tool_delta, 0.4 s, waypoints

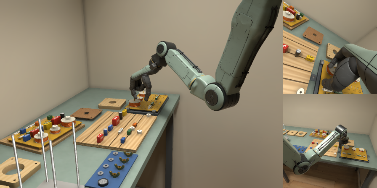R -7 414 1260, 0 100 1, -84 0 54, 23, tips 19 26 149, 20 85 150, 8 52 89, -13 48 79. Camera 503, 0 30 95, 100 1 0

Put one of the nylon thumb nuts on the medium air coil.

R535439509500501475485t501514498i502486498m500500499r500500500
